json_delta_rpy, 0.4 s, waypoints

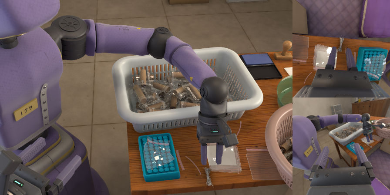R 353 -93 267, -21 98 -7, 98 21 -4, 68. L 514 209 67, 30 -32 -90, -73 -68 0, 26. Camera 676 -238 707, -46 56 -69, 77 64 0

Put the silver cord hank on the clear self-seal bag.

{"right": {"position": {"x": 0.1, "y": -0.1, "z": -0.1}}, "left": {"position": {"x": 3.0, "y": -3.1, "z": -50.6}, "rotation": {"roll": 0.3, "pitch": 0.1, "yaw": -6.8}}}
